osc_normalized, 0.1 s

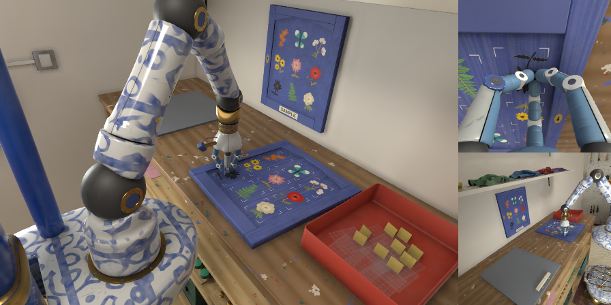R 444 175 29, 0 1 -100, 55 84 1, 4, tips 0 -10 146, 9 5 146, -10 5 146. Base. Camera -29 -462 593, 51 68 -53, 81 -59 3

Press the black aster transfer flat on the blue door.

[-0.031, -0.027, -0.002, 0.000, 0.000, 0.000, 0.87, 0.000, 0.000, 0.000, 0.000, 0.000, 0.000, 0.000, 0.000, 0.000, 0.000, 0.000, 0.000]
